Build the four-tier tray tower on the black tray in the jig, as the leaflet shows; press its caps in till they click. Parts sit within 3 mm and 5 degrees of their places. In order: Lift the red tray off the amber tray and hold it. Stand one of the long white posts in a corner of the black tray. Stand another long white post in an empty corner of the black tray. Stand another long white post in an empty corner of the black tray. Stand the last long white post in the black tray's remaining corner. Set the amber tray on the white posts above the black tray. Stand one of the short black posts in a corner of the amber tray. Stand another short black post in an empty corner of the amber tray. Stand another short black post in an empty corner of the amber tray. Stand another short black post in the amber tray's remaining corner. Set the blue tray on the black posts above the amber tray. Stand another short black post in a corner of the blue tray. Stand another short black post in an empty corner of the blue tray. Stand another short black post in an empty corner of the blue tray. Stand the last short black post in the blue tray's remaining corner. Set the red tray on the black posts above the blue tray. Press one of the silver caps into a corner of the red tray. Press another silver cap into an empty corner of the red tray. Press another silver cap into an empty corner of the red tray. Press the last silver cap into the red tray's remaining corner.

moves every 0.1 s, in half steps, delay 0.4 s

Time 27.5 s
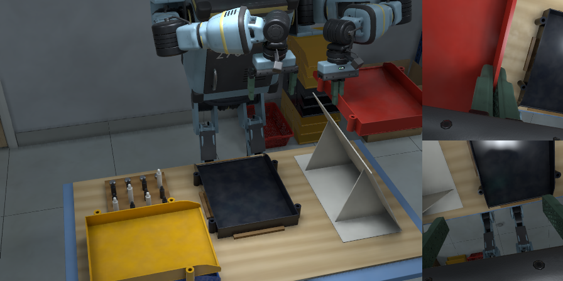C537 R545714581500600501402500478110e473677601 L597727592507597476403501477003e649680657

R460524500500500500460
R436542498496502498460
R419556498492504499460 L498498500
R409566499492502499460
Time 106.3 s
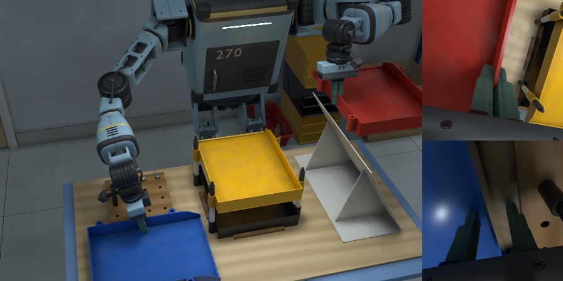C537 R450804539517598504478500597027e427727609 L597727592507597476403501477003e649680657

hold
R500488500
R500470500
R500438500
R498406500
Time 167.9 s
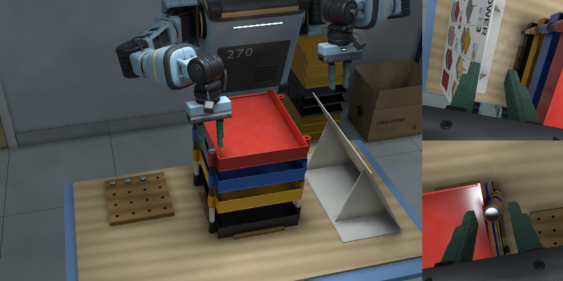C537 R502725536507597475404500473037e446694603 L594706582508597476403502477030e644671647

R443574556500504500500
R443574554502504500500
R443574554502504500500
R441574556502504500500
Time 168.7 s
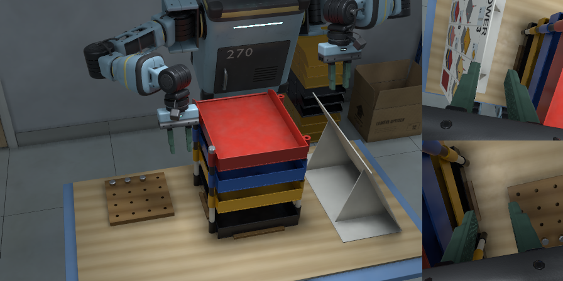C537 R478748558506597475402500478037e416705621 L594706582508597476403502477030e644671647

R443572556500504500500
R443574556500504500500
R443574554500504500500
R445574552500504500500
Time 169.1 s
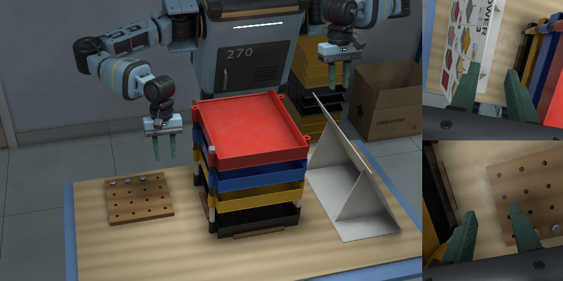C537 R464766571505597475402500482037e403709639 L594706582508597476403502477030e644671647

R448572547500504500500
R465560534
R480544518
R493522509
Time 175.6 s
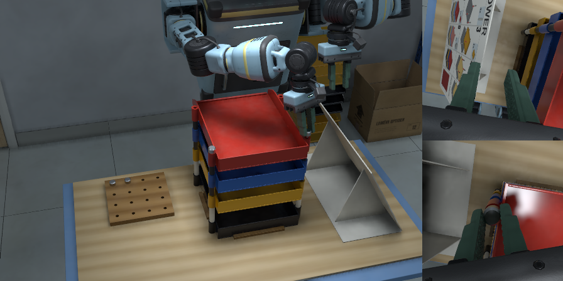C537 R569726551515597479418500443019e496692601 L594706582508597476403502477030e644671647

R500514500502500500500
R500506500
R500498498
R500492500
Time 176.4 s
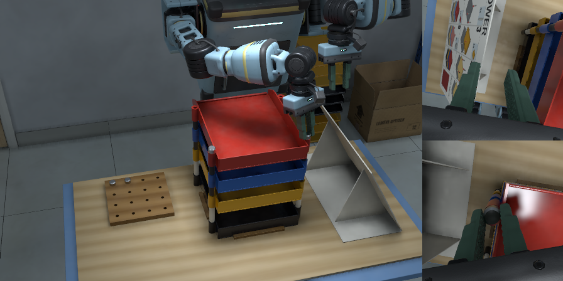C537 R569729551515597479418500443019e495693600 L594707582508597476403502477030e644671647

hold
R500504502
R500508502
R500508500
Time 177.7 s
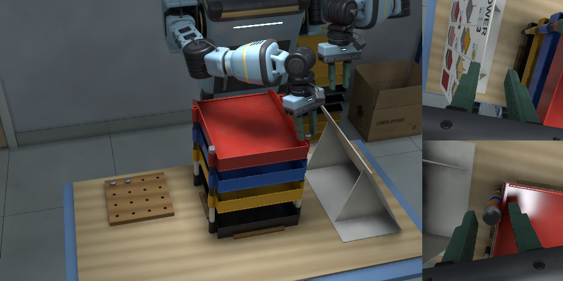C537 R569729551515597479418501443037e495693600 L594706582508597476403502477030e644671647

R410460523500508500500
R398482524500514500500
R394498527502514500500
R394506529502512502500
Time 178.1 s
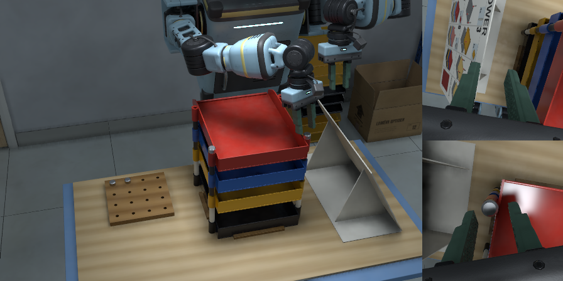C537 R566722552515597479418501443037e492690600 L594706582508597476403502477030e644671647

R396510528502512502500
R394514529502512502500
R394516529502510500500
R396516527502510500500
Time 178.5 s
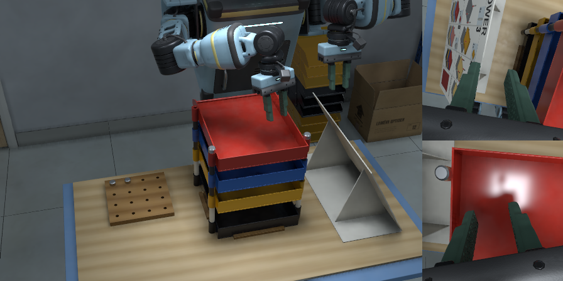C537 R545716557514596477414501450037e470690598 L594706582508597476403502477030e644671647

R396516527500510502500
R394516529500510502500
R396514528502510500500
R396514528502510500500
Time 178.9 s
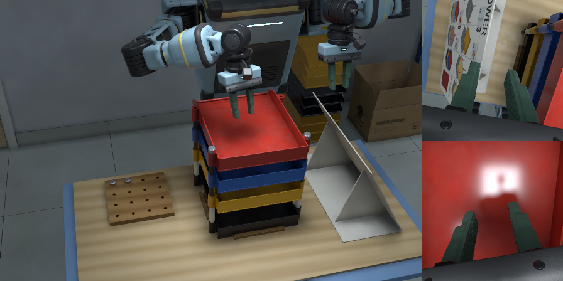C537 R522719563512596477410501457037e448693602 L594706582508597476403502477030e644671647

R398516528502510502500
R398514526500510502500
R396514527500510500500
R396514528502512500500
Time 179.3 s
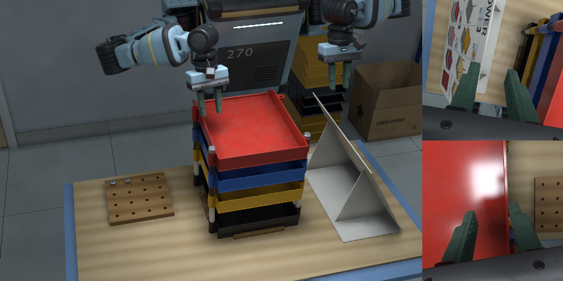C537 R499722569510596476407501464037e428697612 L594706582508597476403502477030e644671647

R398518528502512500500
R402524526500510502500
R406538524500510502500
R414552523500510500500
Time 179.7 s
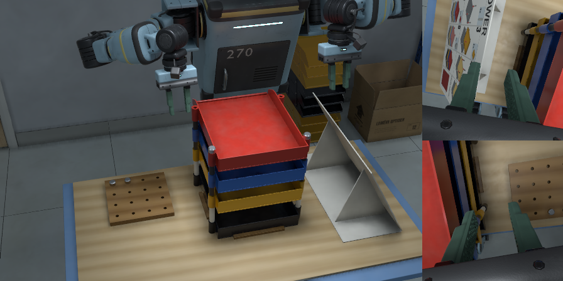C537 R477725575508596475404500471037e411700627 L594706582508597476403502477030e644671647

R424568520500510500500
R435580517500510500500
R449590513500508500500
R459596512
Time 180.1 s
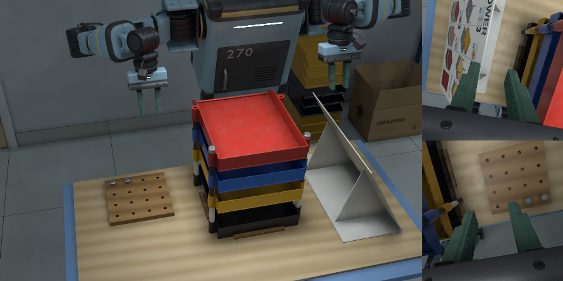C537 R455731581505597475402500479037e399701646 L594706582508597476403502477030e644671647

R467600509e493504529
R475600507
R482602504
R486604505
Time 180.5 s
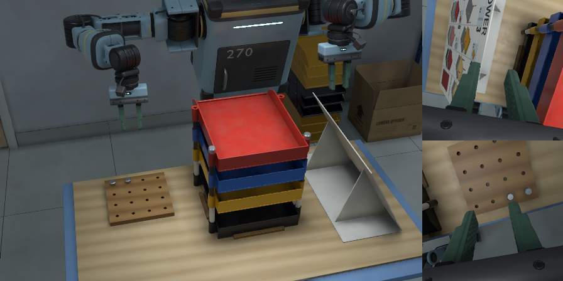C537 R440748585504597474401500486037e393701662 L594706582508597476403502477030e644671647

R490604503
R494600503
R498578502
R498550500
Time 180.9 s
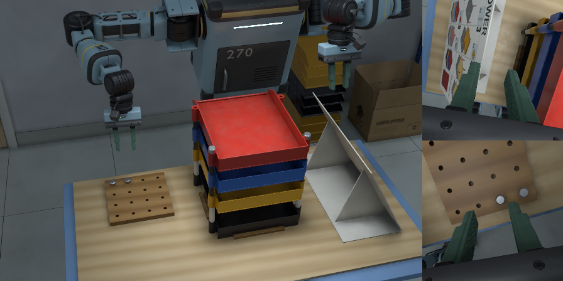C537 R434771587503597475401500487037e393702666 L594706582508597476403502477030e644671647

R500524500
hold
hold
hold
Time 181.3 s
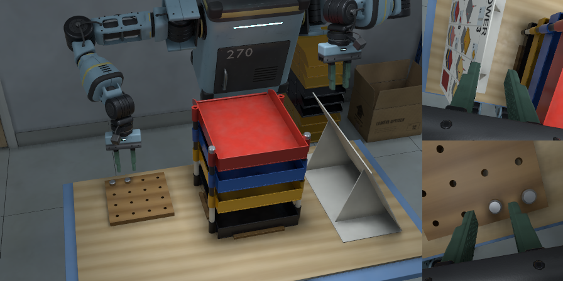C537 R433791587503597475401500486037e394704661 L594706582508597476403502477030e644671647

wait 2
R498516498
R498532498
R500536498
R500528498
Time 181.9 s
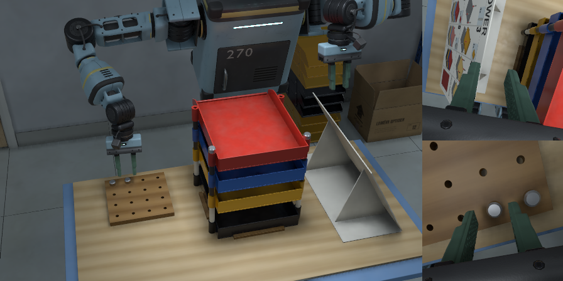C537 R433795587503597474401500487037e394705660 L594706582508597476403502477030e644671647

R500516502
hold
hold
R500498500502500500463
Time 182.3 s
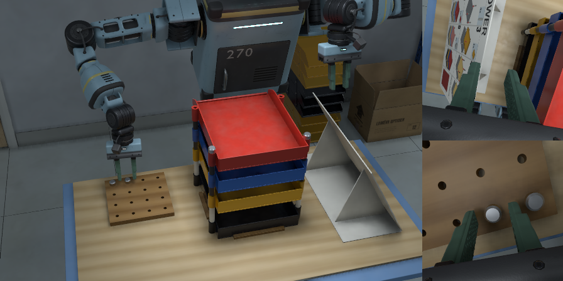C537 R432800587503597474401500486037e395707657 L594706582508597476403502477030e644671647

hold
R500500498
hold
hold
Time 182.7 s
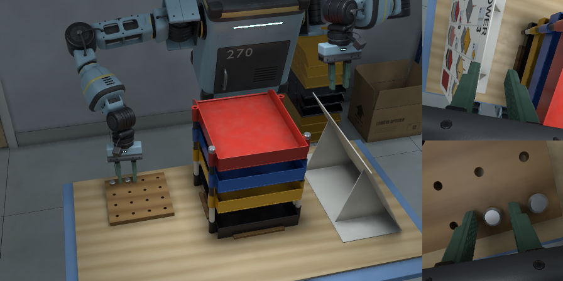C537 R432802587503597474401500486037e395707657 L594706582508597476403502477030e644671647

hold
hold
hold
R500498500
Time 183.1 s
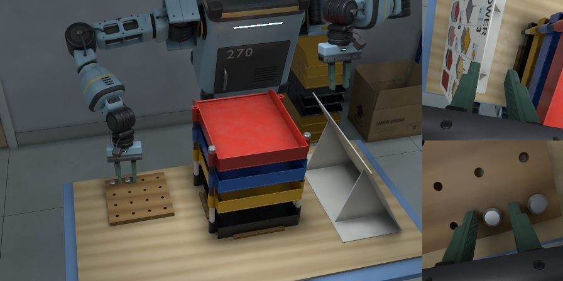C537 R432802587503597475401500486023e395707656 L594706582508597476403502477030e644671647

R500482500
R500460500
R500430502
R504406500
R506396501
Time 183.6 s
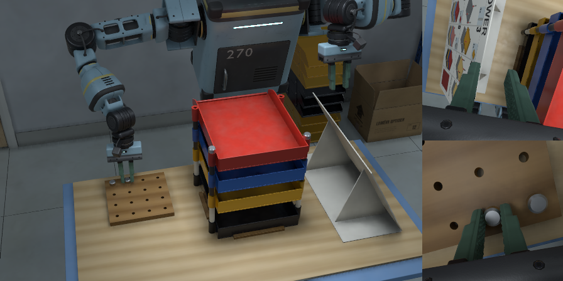C537 R432801587503597475401500486019e395707656 L594706582508597476403502477030e644671647

R508396501500500500500e493490529
R512396501
R518396502
R524398504
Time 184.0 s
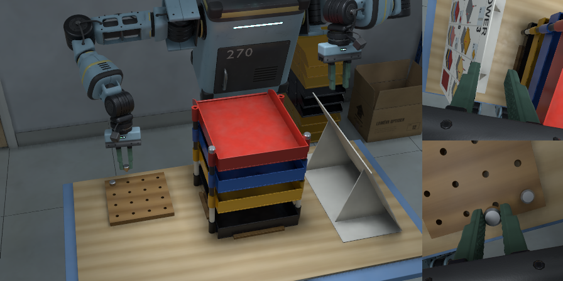C537 R433781587503597475401500487019e393702664 L594706582508597476403502477030e644671647

R530398503
R539402504500498500500
R547406505500496500500
R559414508500492500500
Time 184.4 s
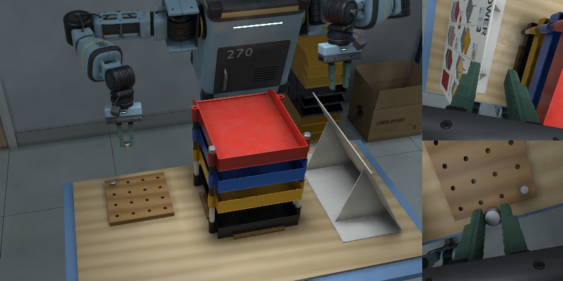C537 R436761588503597474401500487019e392701667 L594706582508597476403502477030e644671647

R569424509500492500500
R581438510502492500500
R592450511502490500500
R598466512500490500500e540488416
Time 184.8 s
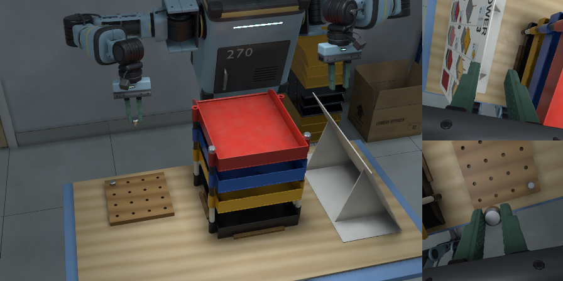C537 R445739589504597474401500485019e393701662 L594706582508597476403503477030e644671647

R602476514500492500500
R604482514500492500500
R606486513500492500500
R606484513500492498500
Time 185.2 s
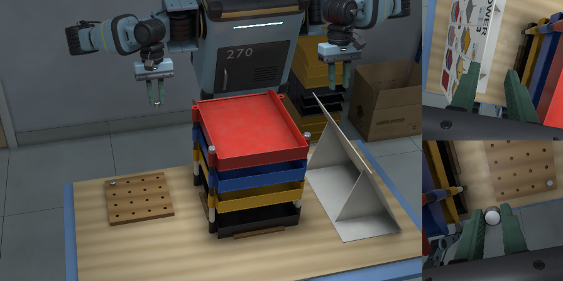C537 R467726592506597475403500477019e401700642 L594706582508597476403503477030e644671647

R604484514500490498500
R604484514500490500500e584470431
R604484516500492500500e585454443
R606482515500492498500e590454451
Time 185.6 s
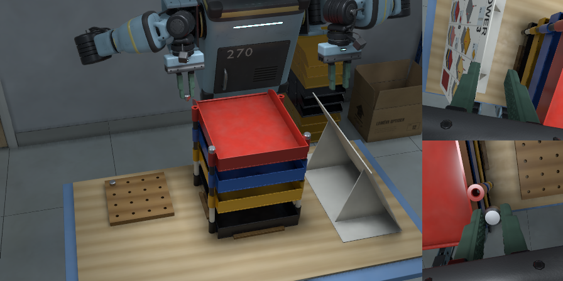C537 R487723594507597475404500472019e411698627 L594706582508597476403503477030e644671647

R606482513500490498500e594468454
R604484514500490498500e597472462
R604486516500490498500e596456476
R604490516500490500500e593458483
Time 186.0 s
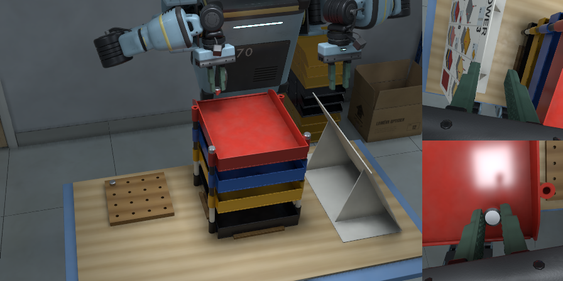C537 R510719598508597476406500466019e429691611 L594706582508597476403503477030e643671647

R606496513500490500500e597470486
R604510514500492498500
R594522513500494498500
R561534508
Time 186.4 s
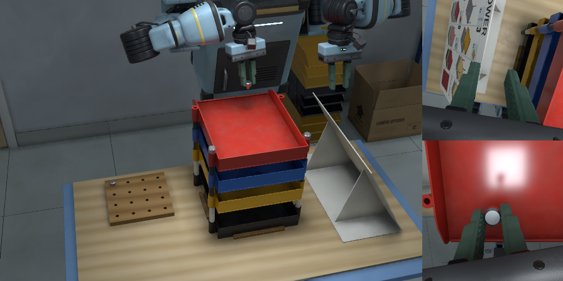C537 R536715601511597477409500458019e456681602 L594706582508597476403503477030e644671647

R528536503500498498500
R508522501
R500508500
hold
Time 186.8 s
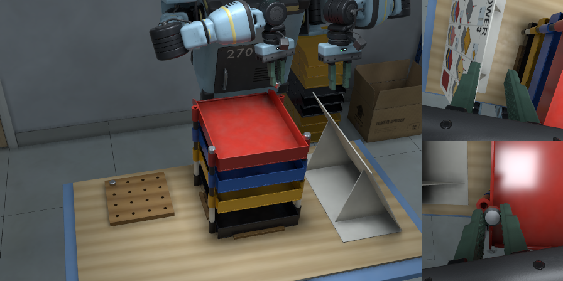C537 R556720604511597478411500454019e474680600 L594707582508597476403502477030e644671647

R500500500
R500500500
R500506500
R502514502
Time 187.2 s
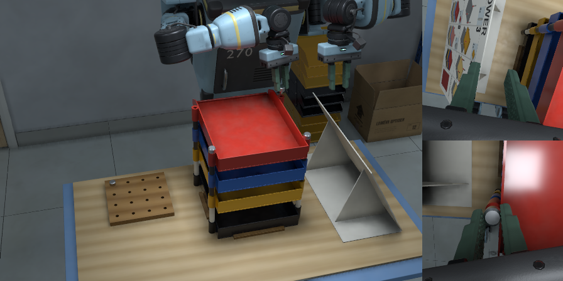C537 R557723604513597478411501454019e475682600 L594706582508597476403502477030e644671647

R502518502
R500518500
R500518498
R500518500
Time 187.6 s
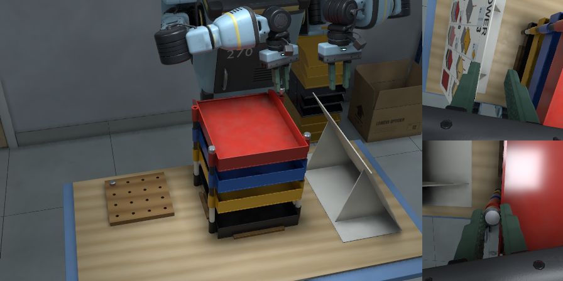C537 R557724604513597478411501454019e475682600 L594706582508597476403502477030e644671647

R500518500
R500518500
R500512500
R500504500
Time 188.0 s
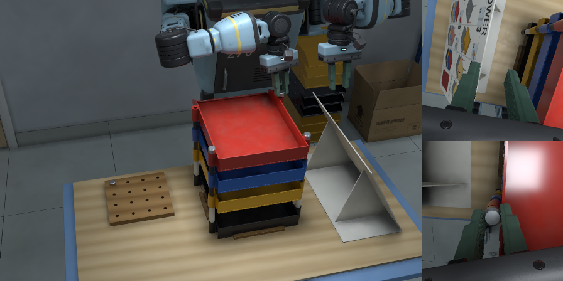C537 R557728604513597477411501454019e475685599 L594706582508597476403502477030e644671647

R500498500
R500492500
R500490500
hold
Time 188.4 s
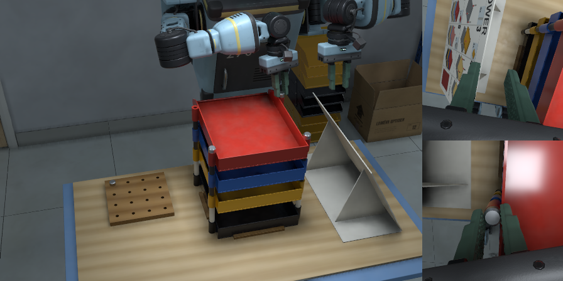C537 R557728604513597477411501454019e475685599 L594707582508597476403502477030e644671647

hold
hold
R500504500
R500508500
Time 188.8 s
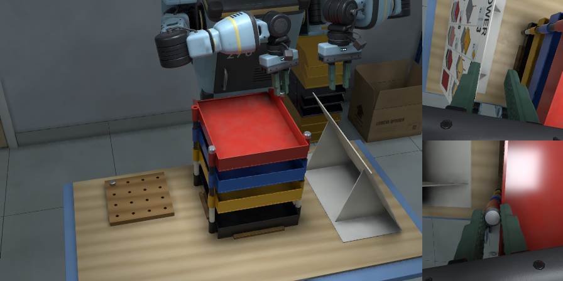C537 R557727604513597478411501454019e475684599 L594706582508597476403502477030e644671647

R500506500
R500502500500500500518
R500502500
hold
hold
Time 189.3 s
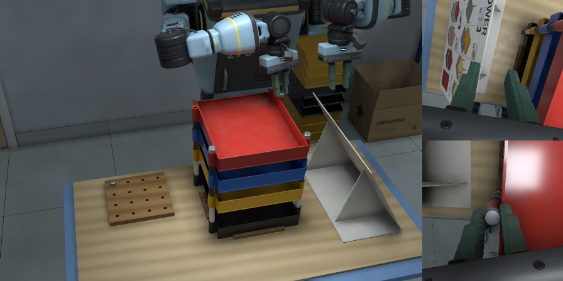C537 R557728604513597478411501454019e475685599 L594706582508597476403502477030e644671647

R500498500
R498480500
R494458501
R476434496
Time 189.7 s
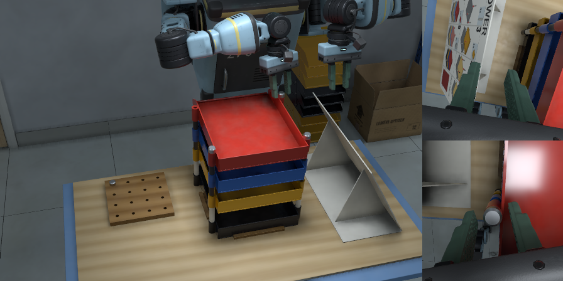C537 R557728604512597478411501454037e475685599 L594706582508597476403502477030e644671647

R449424493
R420442488500504500500
R400470484500510502500e407488515
R392494483500510502500
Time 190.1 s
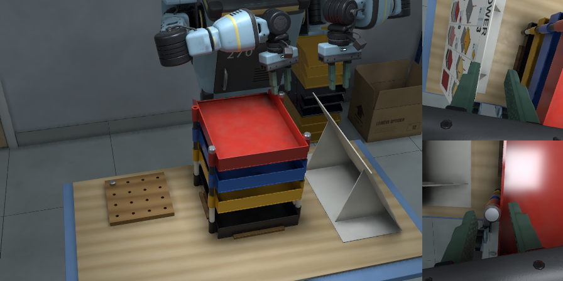C537 R556722604513597478411501453037e473681600 L594706582508597476403502477030e644671647

R392510485500510500500
R392522485500510500500
R392526485500508502500
R392528485500508502500
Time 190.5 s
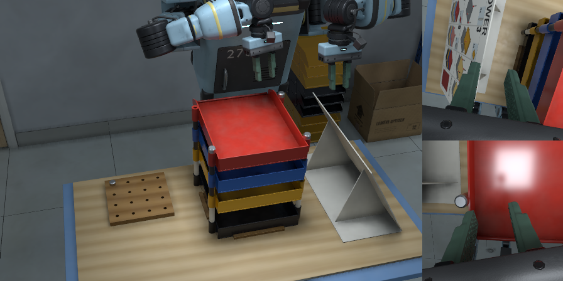C537 R540711602512597477410501457037e460678602 L594706582508597476403502477030e644671647

R394530485500508502500e399530556
R394530485500508502500
R394528487500508500500
R394528487500508500500
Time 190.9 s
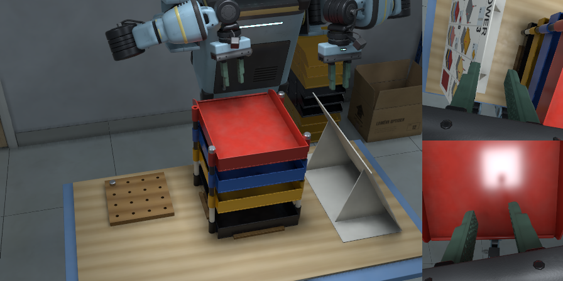C537 R516715598510597476407501463037e437685609 L594706582508597476403502477030e644671647

R394528485500508502500
R394528485500508502500
R394528483500508500500
R394528483500508500500
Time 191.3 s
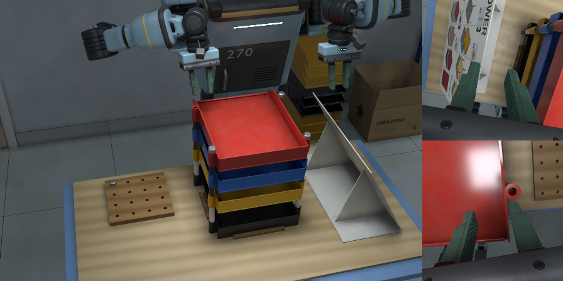C537 R493721595509597475405501469037e416692623 L594706582508597476403502477030e644671647

R394528485500508502500
R396532484500508502500
R398538484500508500500
R406550485500508500500
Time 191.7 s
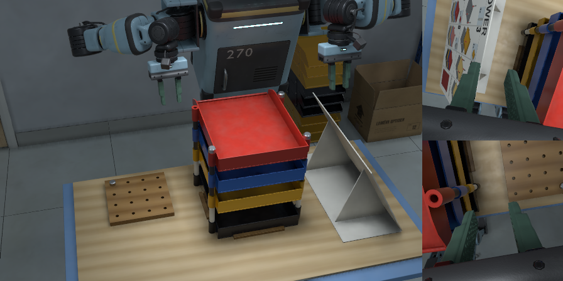C537 R469728591507597475403500474037e401699642 L594706582508597476403502477030e644671647

R412564489500510500500
R425578489500510500500e490508543
R437588490e495508531
R451596491498504500500e496504522
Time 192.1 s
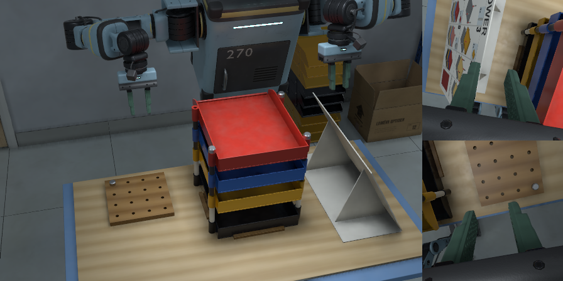C537 R446735588505597475402500480037e394701659 L594706582508597476403502477030e644671647

R459602494e499502510
R469604495e500506498
R480608496
R488608497
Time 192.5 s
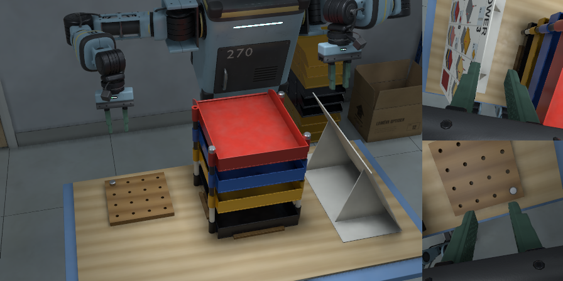C537 R429752586504597475401500485037e392703669 L594706582508597476403502477030e644671647

R492606501
R498582498
R500554500
R500528500
